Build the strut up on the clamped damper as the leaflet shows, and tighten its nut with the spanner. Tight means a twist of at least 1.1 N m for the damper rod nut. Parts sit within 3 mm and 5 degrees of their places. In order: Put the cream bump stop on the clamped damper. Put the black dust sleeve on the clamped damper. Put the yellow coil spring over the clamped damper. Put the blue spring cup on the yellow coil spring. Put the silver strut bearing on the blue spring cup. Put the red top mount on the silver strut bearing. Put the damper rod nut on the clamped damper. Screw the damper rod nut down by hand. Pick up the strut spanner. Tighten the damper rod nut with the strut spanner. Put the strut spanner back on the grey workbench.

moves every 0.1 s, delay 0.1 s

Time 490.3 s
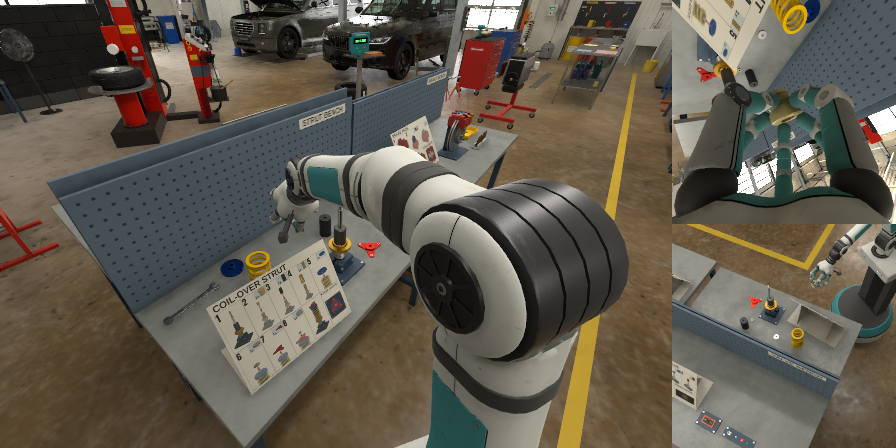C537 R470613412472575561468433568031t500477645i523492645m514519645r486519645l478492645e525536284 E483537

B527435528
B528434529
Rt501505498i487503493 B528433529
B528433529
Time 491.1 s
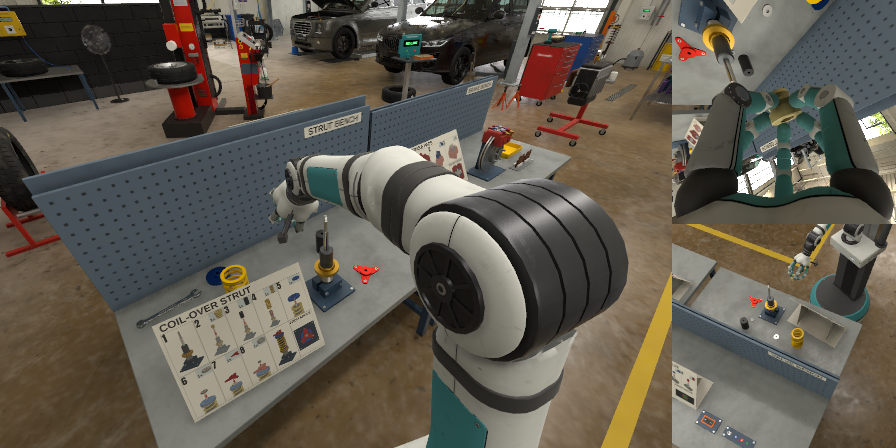C537 R469613412472575561468433568031t500477645i523492645m514519645r486519645l478492645e525536284 E483537

B526437527
B525439526
B524441526
B524444525
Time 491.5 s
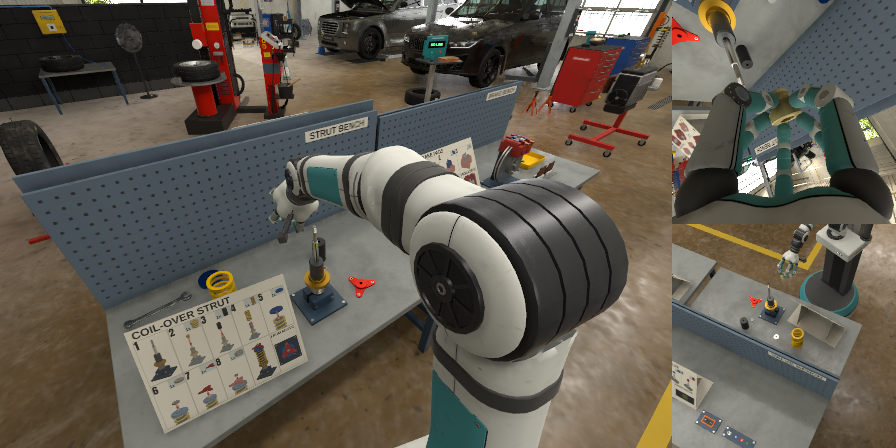C537 R469614412472575561468433568031t500477645i523492645m514519645r486519645l478492645e525536284 E483537

B522446523
B520450521
B519454520
B518457519
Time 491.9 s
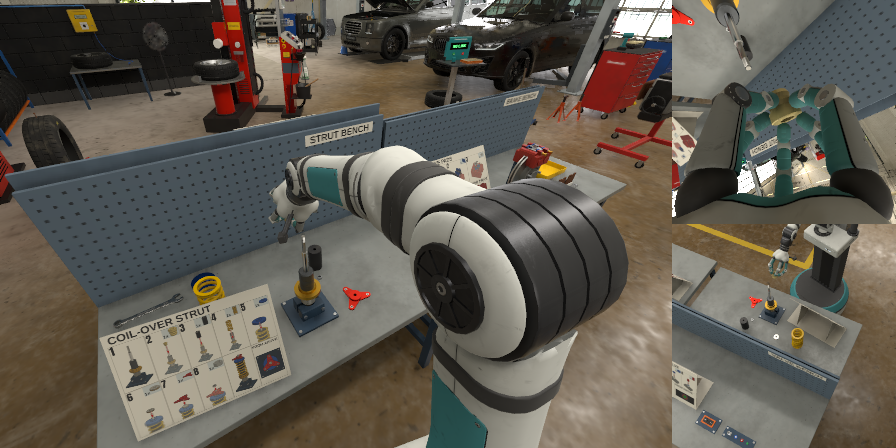C537 R469614412472575560468433568031t500477645i523492645m514519645r486519645l478492645e525536284 E483537

B516461517
B514466515
B512470513
B510474511
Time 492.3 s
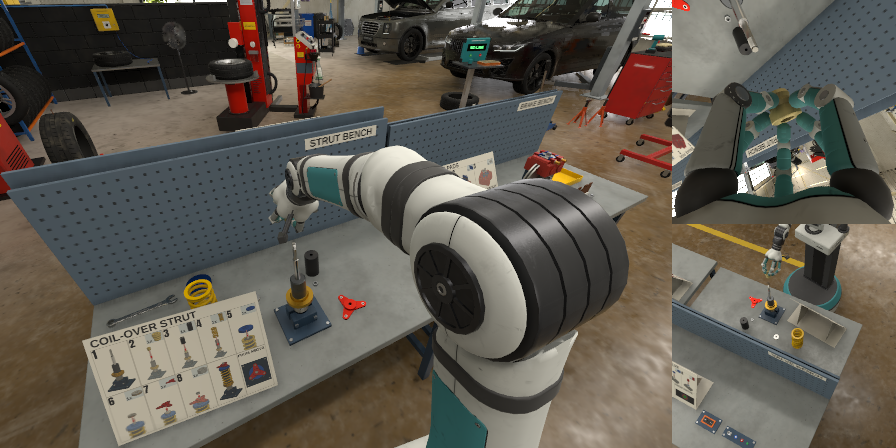C537 R469614412472575560468433568031t500477645i523492645m514519645r486519645l478492645e526536284 E483537

B508479509
B506485507
B504490504
B502494502
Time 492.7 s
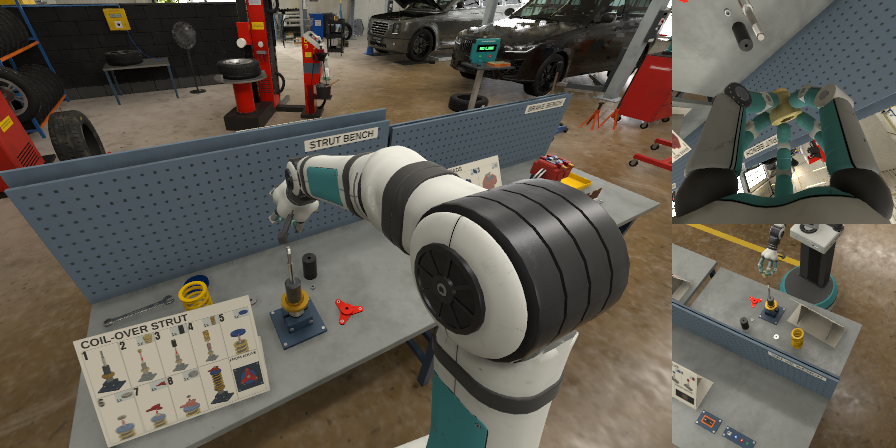C537 R469614412472575560468433568031t500477645i523492645m514519645r486519645l478492645e527536285 E483537

hold
hold
hold
hold
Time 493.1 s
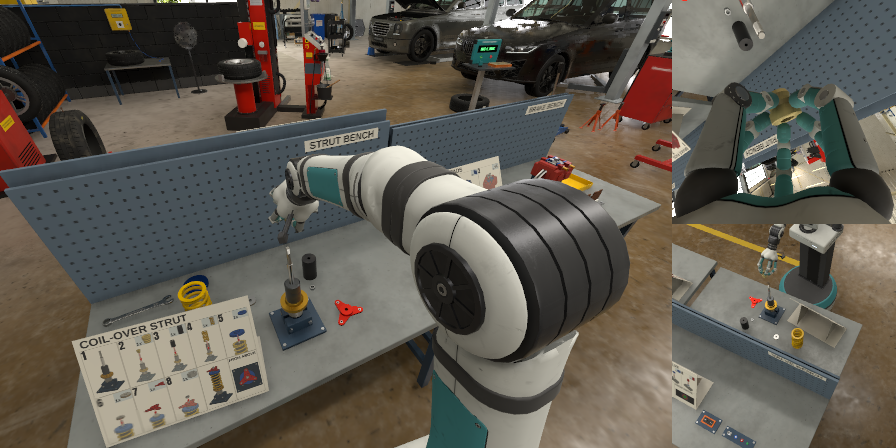C537 R470613412472575561468433568031t500477645i523492645m514519645r486519645l478492645e528536286 E483537

hold
hold
hold
R500509498
R498520497501499500500
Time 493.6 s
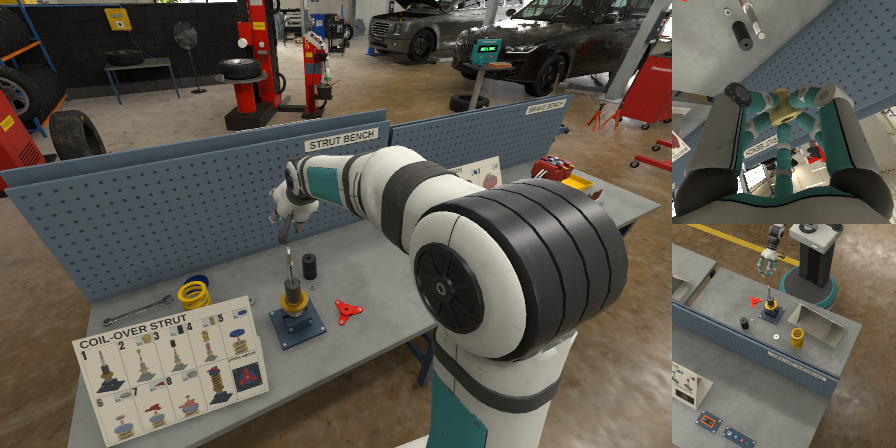C537 R469614412472575561468433567031t500477645i523492645m514519645r486519645l478492645e528536286 E483537

R495530497502498500500
R494535496502497500500
R495532496
R497522497501499501500
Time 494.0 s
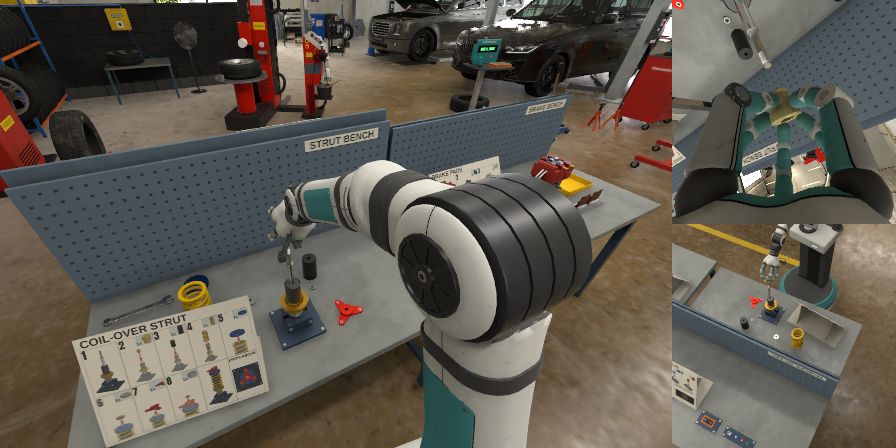C537 R467628411471574561466432565031t500477645i522492645m514519645r486519645l478492645e526537289 E483537

R499510498
R502502498
hold
hold
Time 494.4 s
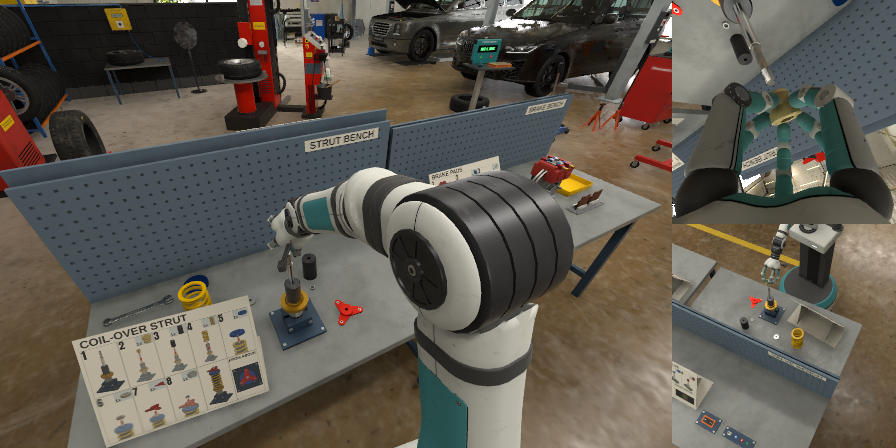C537 R466632410470573562466431564031t500477645i522492645m514519645r486519645l478492645e525537292 E483537

R501507499500499499500
R501515499
R501520499
R502522499501500500500t501506497m496493497r504494496l508501496
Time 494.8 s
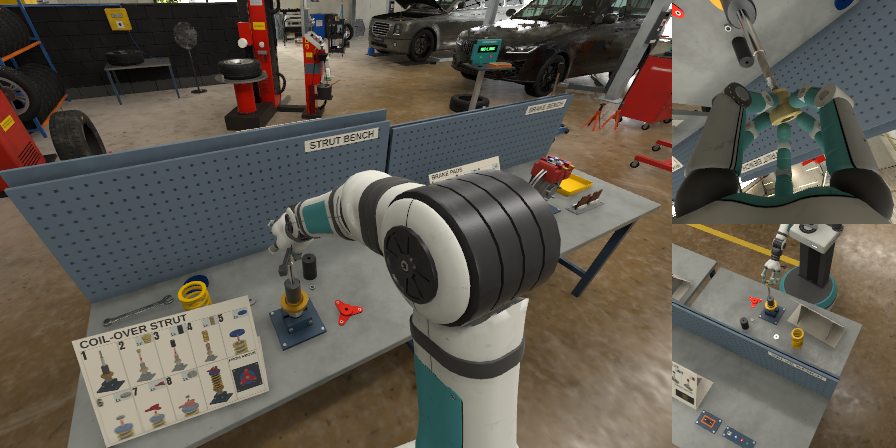C537 R466637410470573561465432564031t500477645i522492645m514519645r486519645l478492645e524538293 E483537

R502526499
R501528499
R501524499
R502518499
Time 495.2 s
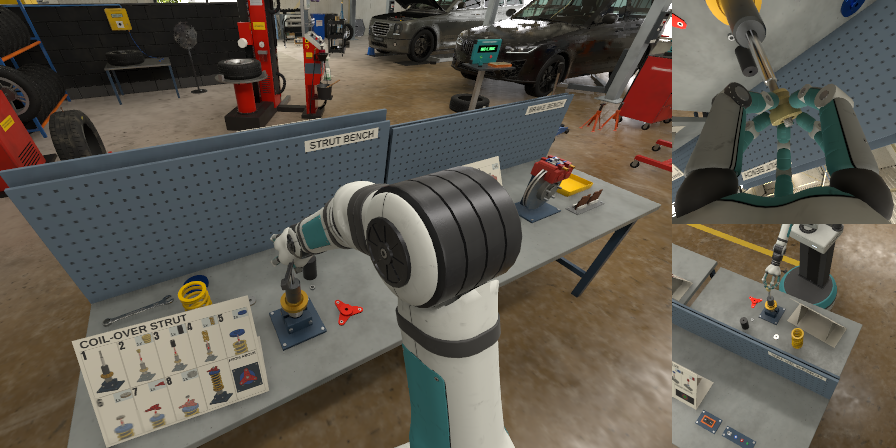C537 R466649410470573562465432564031t500477645i522492645m514519645r486519645l478492645e521540299 E483537

R502517499
R502520499
R501527501t501505498i486502493m496490495r507491494l509502496
R501529501t501504498i488502494m497491496r506493496l507503497
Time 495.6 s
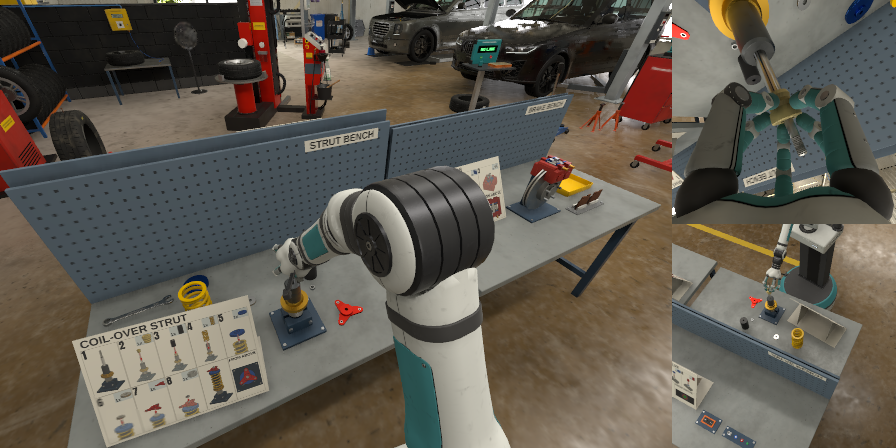C537 R466658410470573561465432564031t500477644i522493645m514520646r485519645l478492645e518542304 E483537

R501534501t500505498i489502495m493489494r507490494l510504495
R501532502t500507497i488504494r508489494l512505494
R502520501t500507497i489505495m493492495r506492495l510504495
R501512501t500508496i487506493m492491494r507491494l511505494
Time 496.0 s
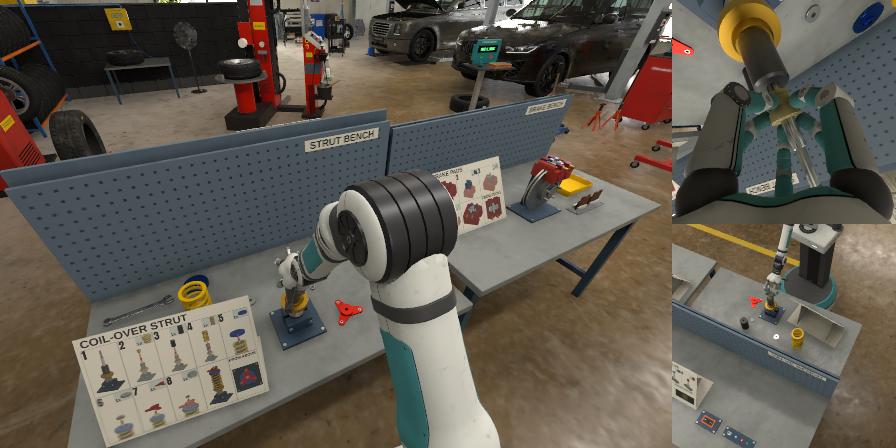C537 R466671410470573561465432564031t500477644i523492645m514519645r486519645l479492645e515547311 E483537

R501504501t500509496i485506492m490489493r508489493l513506493
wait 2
Rt500504498i492503496m495494497r504494497l506503497
R501498501t500499500i500500501m500499500r500499500l500500501
Ri501500500m500501500r500501500l499500500
R501496501t500499500m501501500r499501500l499500500
R501495501i501500499m501501500
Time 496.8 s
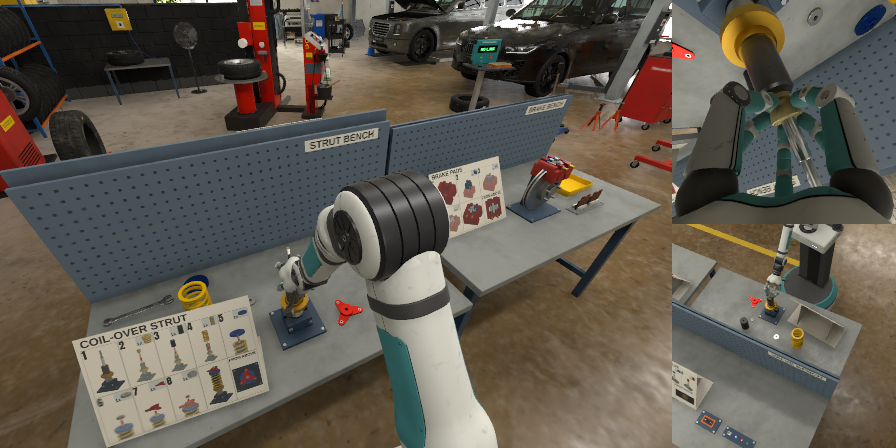C537 R466673410470573562465431564032t500476644i524493646m515520646r486519645l478492645e514549314 E483537

R502493499t500499500m501502500r498502500l499500500
R504491496t500495500i504498500m503504500r497505500l495498500
R505490492t500488501i510496501m506508501r494508501l489497501
R506490489t500486501i512496501m508510501r492511501l486496501
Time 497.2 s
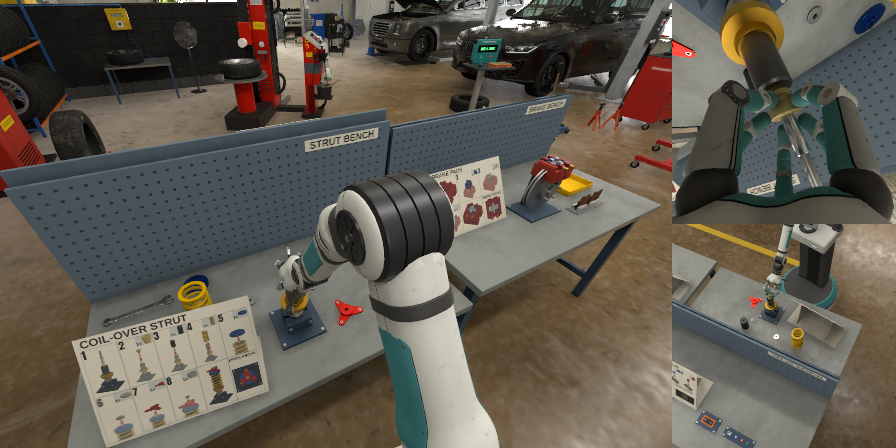C537 R467671409470573562465431564037t500474645i526492645m516522645r484522645l476491645e515547312 E483537

R507490488t500489501i511496501m507509501r493509501l488497501
R505493492t500494501r495506501l492498501
Rm502503500
hold
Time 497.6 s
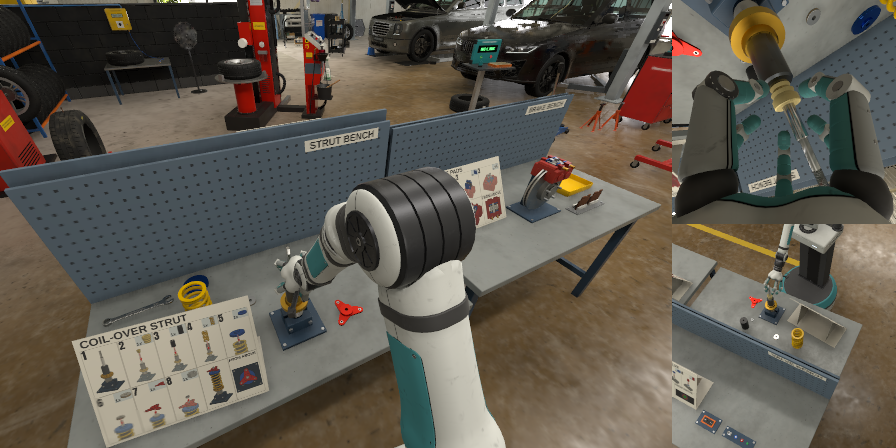C537 R469668405470573562465431564064t500459646i538487646m524532647r477532646l462487646e517545307 E483537

Rt500499500
Ri501500500m500501500r499501500l499500500
Rt500493502i510497502m504506502r496506502l489497502
R501499499t500479505i532490503m513518504r487518504l469490503
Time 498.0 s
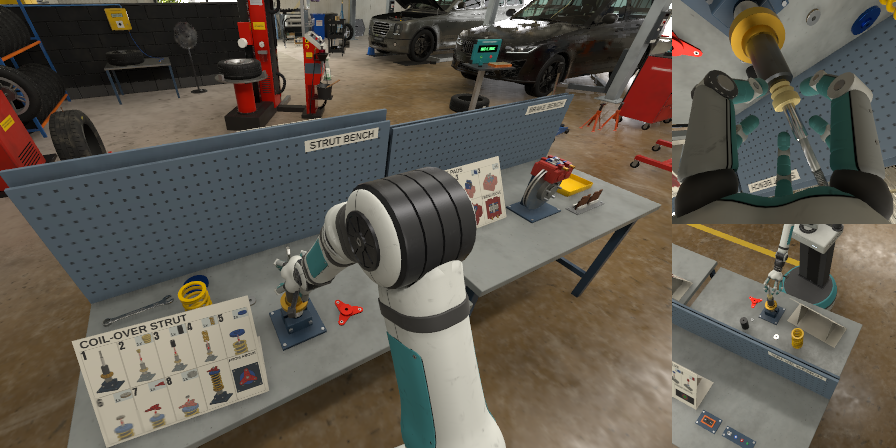C537 R469668405470573562465431564070t500457647i542486647m525535647r474535647l458486647e517545307 E483537

Rt500464503i559481492m522531502r479529502l444482493
Rt500464498i554482486m523531498r479529498l442481483
Rt500474495i540487481r485522496l458486480
Rt500488497m508511497r491513497l481494488
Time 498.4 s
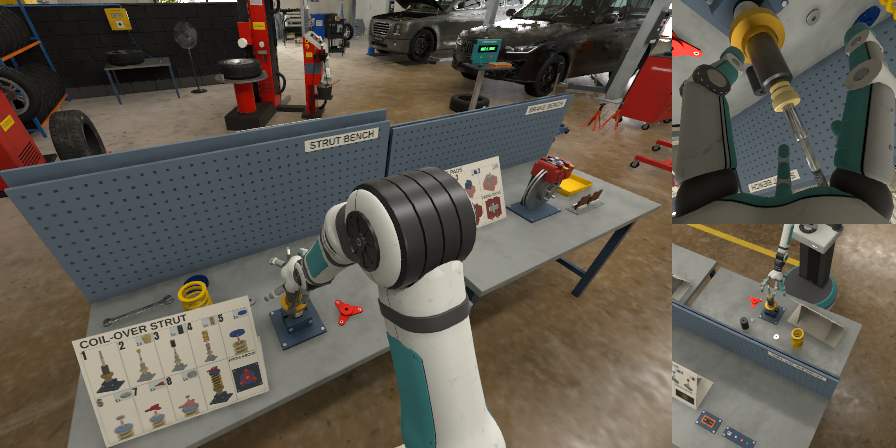C537 R468668405470573562465431564144t500419649i597468641m547565649r454563649l402468640e517545307 E483537

Rt500494498i510497492l492497493
Ri505498496r498502499l496499496
Rt500498500l497499497
R502498498t500505500m499499499r501499499
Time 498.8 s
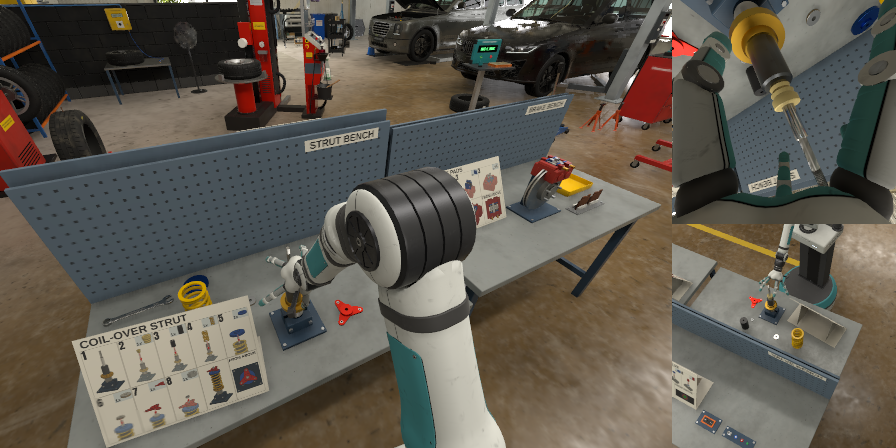C537 R468668405470573562465431564158t500410646i612463630m553572647r448572647l389464630e517545307 E483537

R505492492t500511501m497496500r503496500
R509485485t500512500m496494500r504494500
R513479477t500510500m495492500r505492500
R516476473500499499500m494492500r506492500
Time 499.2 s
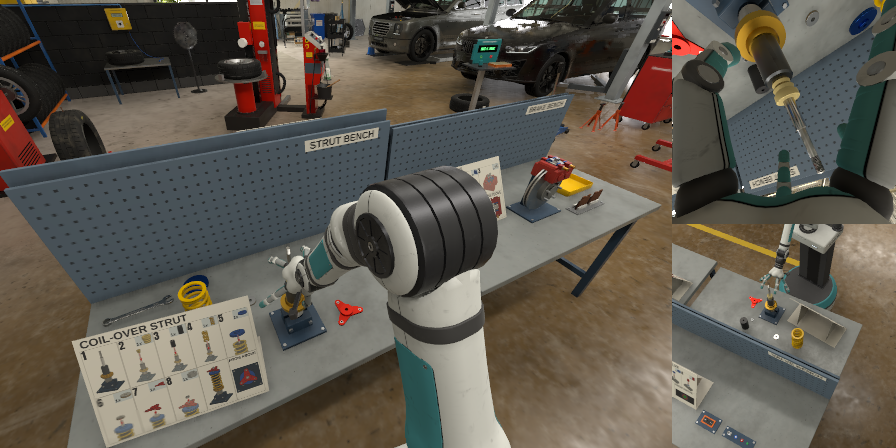C537 R471664401470573562465431564147t500422647i613463629m549567647r451567647l388463629e519542303 E483537

R522484481502497496500t500505500m494492500r506492500
R529495494504495492500t500504500m494492500r506492500
R535506508504494488500t500505500m494491500r507491500
R540512518505494486500t500506500m494492500r507491500
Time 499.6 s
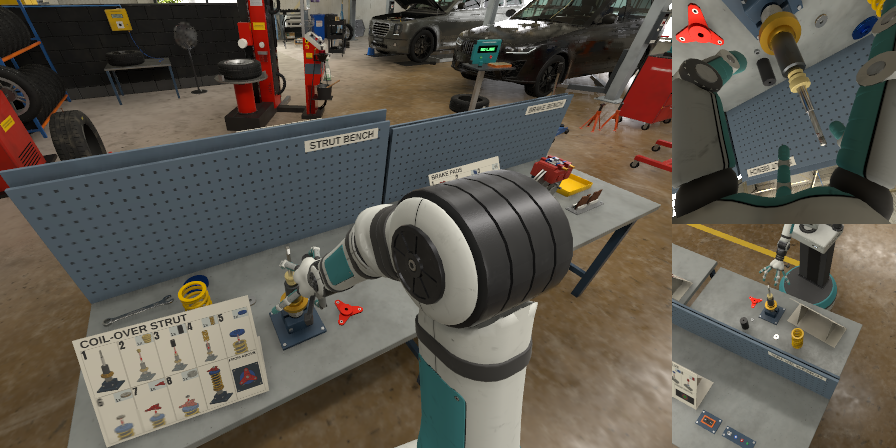C537 R481659395473573563455432558125t500429647i613463629m541557647r459557647l388463629e525538293 E483537

R539517527505493485500t500506500m494492500r507491500
R534519535505492485500t500507500m493491500r506491500
R527521541505491485500t500507500m493491500r506491500
R520522543504490485500t500508500m497496500r503496500
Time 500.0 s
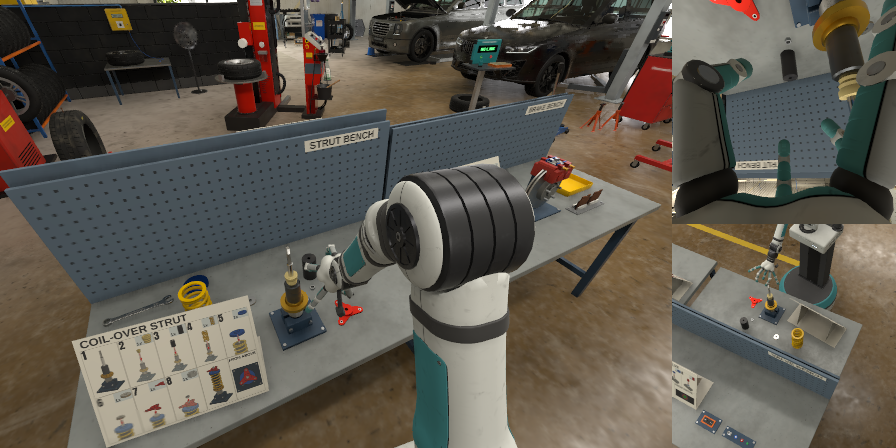C537 R496667408481573566434441547102t500437647i613463629m534547647r467546647l388463629e526541303 E483537

R511522545504488485500t500508500m498497500r503496500
R504523545504487485500t500508500m498497500
R497524545504486486500t500504500
R491525544504485486500t500501500m500499500
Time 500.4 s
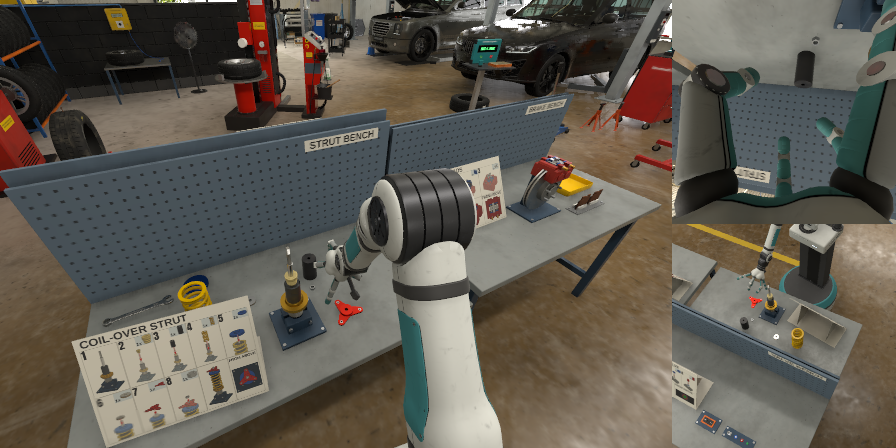C537 R500678428485573566415456530088t500446647i613463629m531542647r470541647l388463629e524551321 E483537

R485526541504484486500t500504499i499501501m498497499r502497499l500500501
R480527539504483486500t500502500i500501500m500500499r500500499
R475527536504482487500t500503499m498498499r501498499
R471528532504482487500t500501500i501500499m500501500r499501500
